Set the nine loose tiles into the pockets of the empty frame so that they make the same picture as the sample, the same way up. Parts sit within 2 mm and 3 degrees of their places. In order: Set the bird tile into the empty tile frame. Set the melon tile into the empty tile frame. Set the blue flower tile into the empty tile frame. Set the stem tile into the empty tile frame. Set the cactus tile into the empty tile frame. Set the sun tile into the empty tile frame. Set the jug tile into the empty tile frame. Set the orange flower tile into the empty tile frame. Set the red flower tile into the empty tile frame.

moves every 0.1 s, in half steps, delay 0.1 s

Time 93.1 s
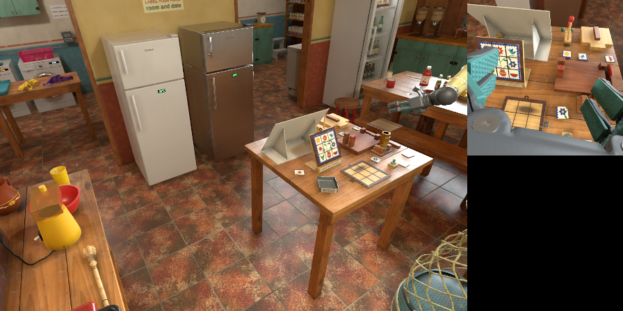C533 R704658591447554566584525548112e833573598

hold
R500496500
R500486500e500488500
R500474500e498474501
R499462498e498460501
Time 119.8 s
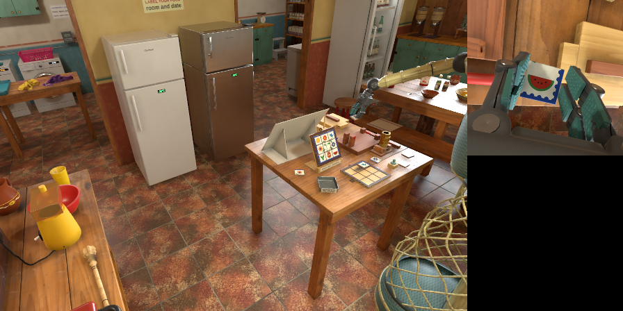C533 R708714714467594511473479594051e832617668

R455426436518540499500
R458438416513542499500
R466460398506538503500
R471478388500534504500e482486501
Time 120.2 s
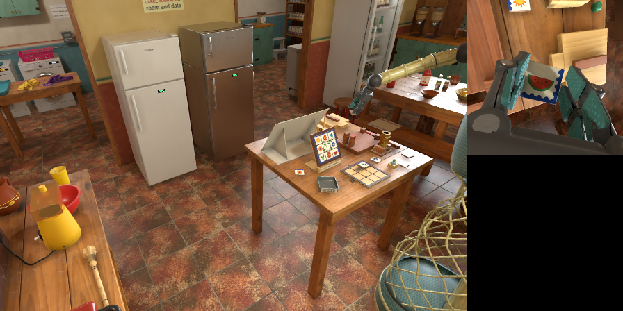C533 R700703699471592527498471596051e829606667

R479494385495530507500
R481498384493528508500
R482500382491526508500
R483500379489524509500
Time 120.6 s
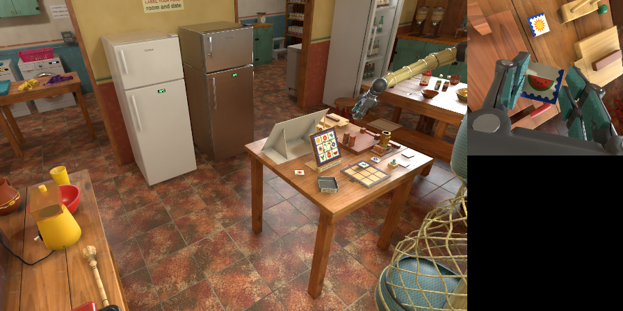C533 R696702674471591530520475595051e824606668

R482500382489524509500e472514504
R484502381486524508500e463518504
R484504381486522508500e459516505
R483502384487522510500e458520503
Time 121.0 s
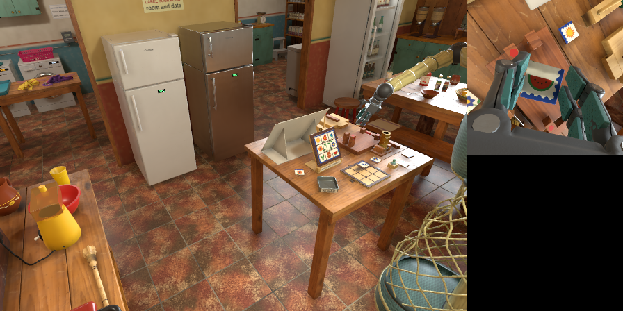C533 R693702648470592527538485591051e817609669

R486508382487522510500
R491514381487524510500
R496524383490526510500
R501534387491526509500e437552498
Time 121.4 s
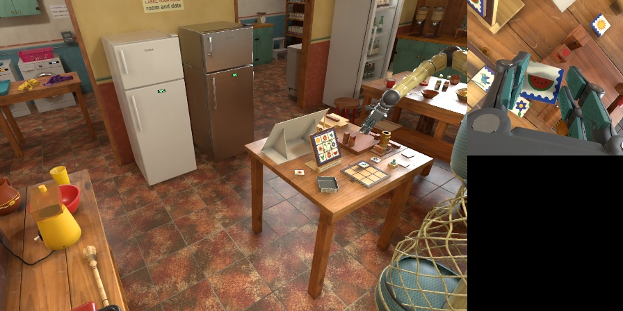C533 R690705623468591525555496584051e806615669

R508542392493526508500
R515550395498526508500
R520558397499528507500
R521562399499528507500e422592479
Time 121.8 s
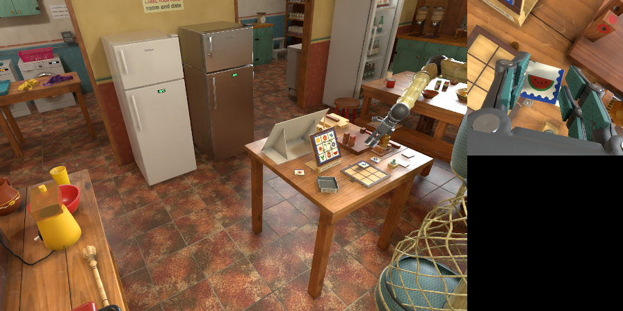C533 R693715600468590529570502571051e791629668

R523564402501528506500e421598473
R524562404501528506500e420602464
R521560415501524506500
R515560429500520504500
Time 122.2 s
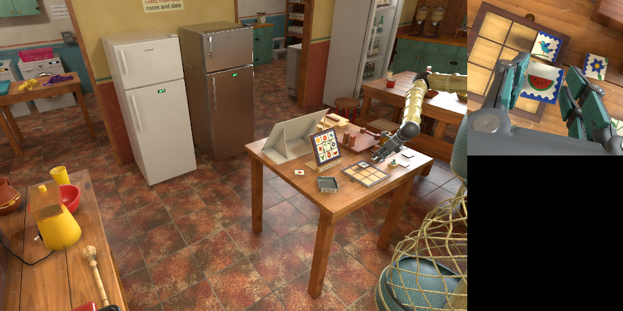C533 R698729580470588536583506556051e775650661

R510554456499512503500
R506546478
R503528494500502500500
hold
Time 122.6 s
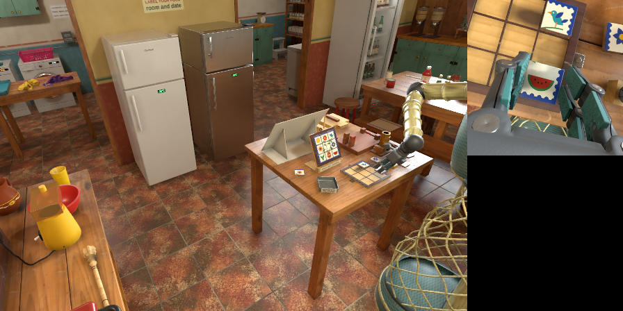C533 R699738574471588538586507550051e770660657

hold
hold
hold
R498500501
R498502501
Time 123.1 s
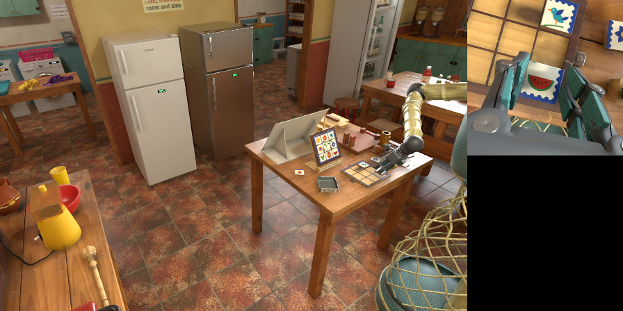C533 R699738574471588538586507550051e770660657

hold
hold
hold
R500504500
R498510501
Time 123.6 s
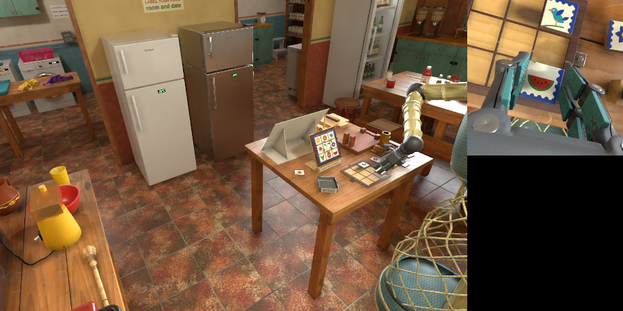C533 R699739574471588538586507550051e770661657

R498514501
R499512498
R501508497
R502504499
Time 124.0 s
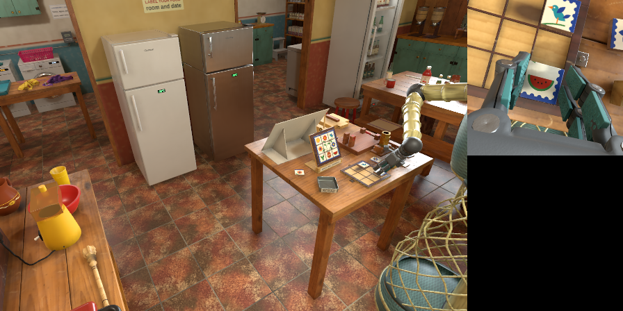C533 R699741574471588538586507550051e770662656

R502502499
hold
R503500498502500499500
R503500498501500497500
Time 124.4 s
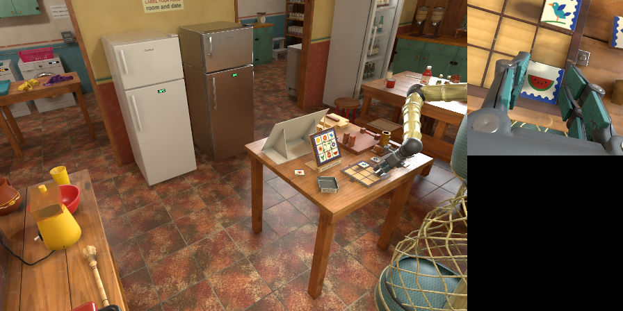C533 R699742574471588538586507550051e770662656

R500502500499500494500
R497502499497500490500
R496502500497500490500
R496502500498500492500
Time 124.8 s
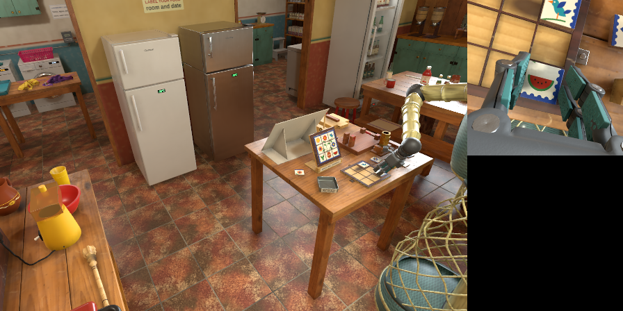C533 R699742574476590537586503550051e769662656

R496502500499500494500
hold
R500500500
hold
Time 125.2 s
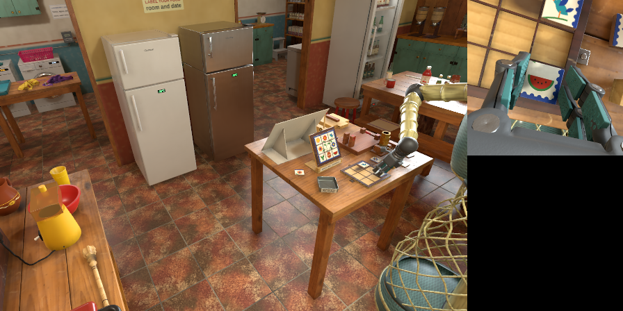C533 R698742574479591536586500550051e768661656

hold
hold
R500500500500500500515
R500500500500500500509
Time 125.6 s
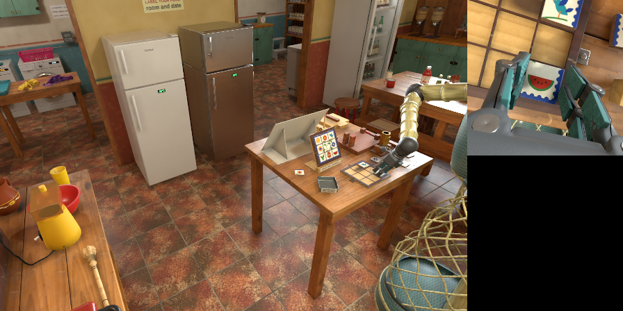C533 R699742574479591536586500550055e768661656

hold
hold
R500490500
R500472500
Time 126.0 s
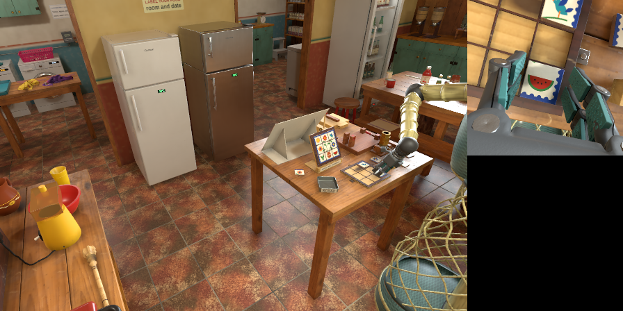C533 R699742575479591536586500550060e768661656

R503450517498498501500
R507430542495494503500
R515428567491490505510
R520440589489488504500
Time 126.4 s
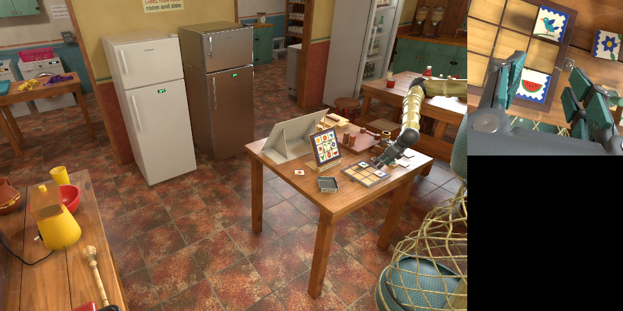C533 R701727585475592531583504555070e779649662

R524464604494490501512
R523486611501492497500
R522506609504494495500e597464514
R523522606505496493500e585480508
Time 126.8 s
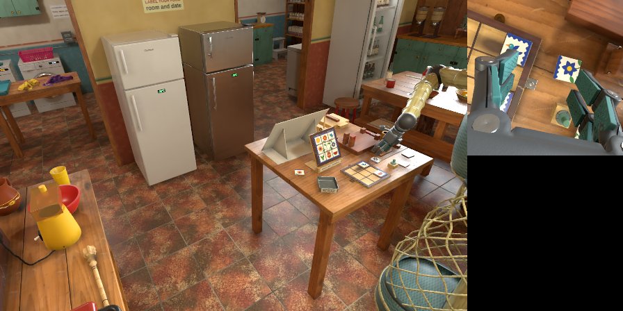C533 R705725605475592529580503559076e804637668

R519534583e558494502
R510540547503498496500
R503532514
R498514501
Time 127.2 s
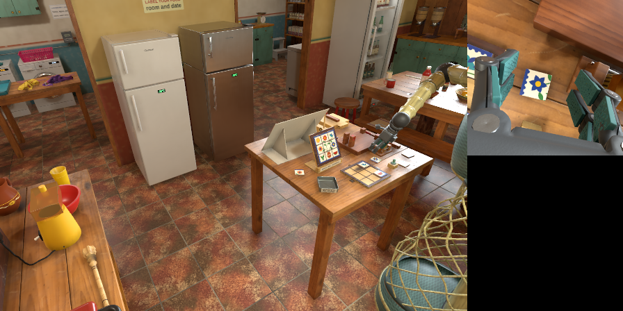C533 R708733617477593530580500561076e811637668

R499502498
hold
hold
R498514497501500502494
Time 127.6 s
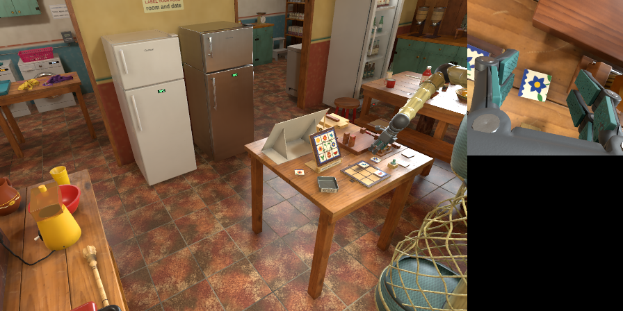C533 R708733617477592530580500561076e811637668

R496532493501500502488
R496544493500500500500
R497546495
R498540497
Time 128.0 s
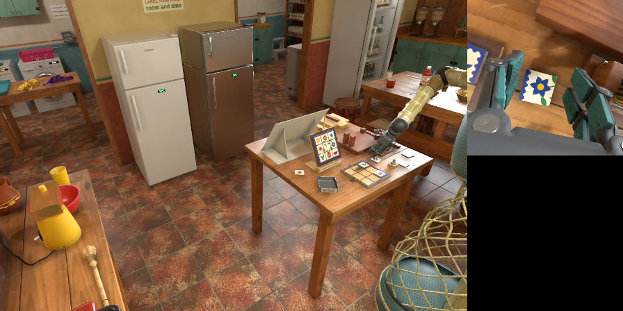C533 R708741616477592531580500561064e809642668

R499530498
R500516500
R501506497
hold
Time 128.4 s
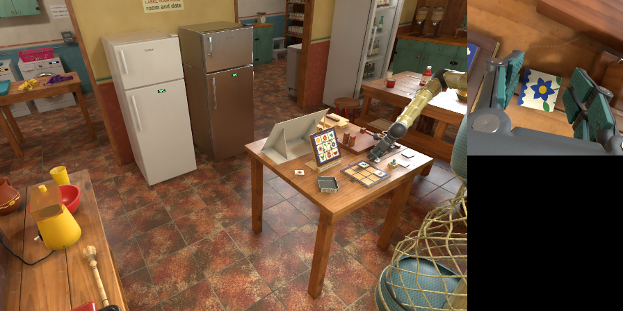C533 R708745616477592531580500561064e808645667

R499500498500500500460
R500498500500500500460
R500498500500500500460
R500500500500500500460
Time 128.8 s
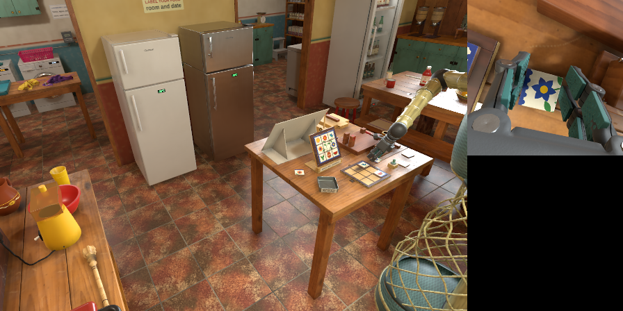C533 R708745616477592531580500561051e808645667

R500500500500500500490
R500500500500500500490
R499500498500500500490
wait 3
R500500500
hold
hold
R500478500500498500500
R499458498502494499500
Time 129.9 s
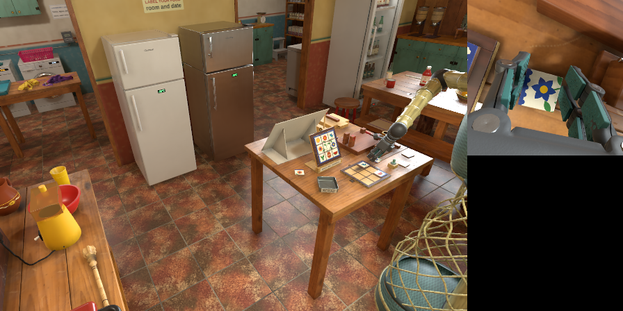C533 R708745616477592530580500561051e808644667

R498444497504476495500e506460506
R496442493509454491500
R496446493510442490500
R495452491510438490500
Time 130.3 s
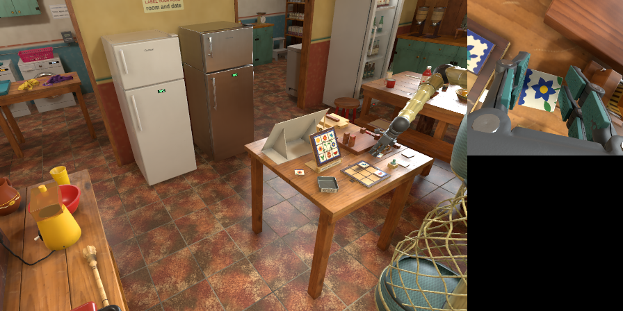C533 R707732615473592528558493581051e809632669

R494458490512438489500
R492464486514438488500
R491470480514438488500
R489476476514440488500
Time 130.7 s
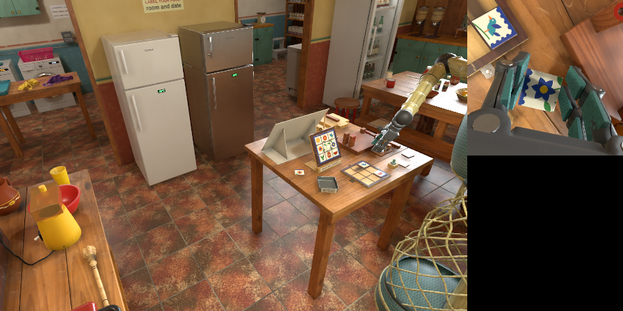C533 R706725613469592524520482596051e806618669

R486484471516440488500e459454496
R483490466516438488500
R483494461516438488500
R482498460516440488500
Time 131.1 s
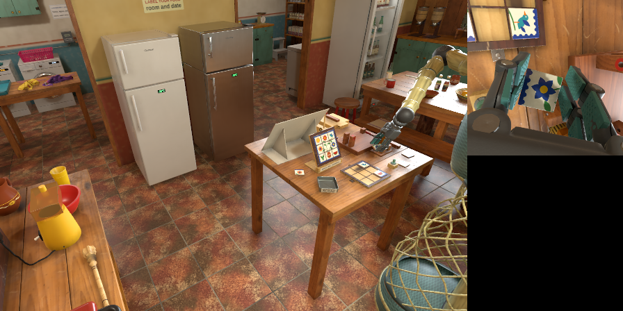C533 R702722605466592519468470590051e795607668

R482500460514440488500
R482498460512438489500
R482498460508436489500e442446478
R483500461505436488500
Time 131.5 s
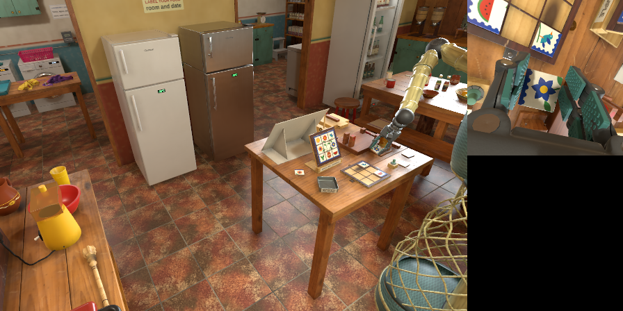C533 R699722598466593514433466567051e781596664

R484500463503438489500
R484500463500438488500
R485504465497436486500
R489508467494438485500
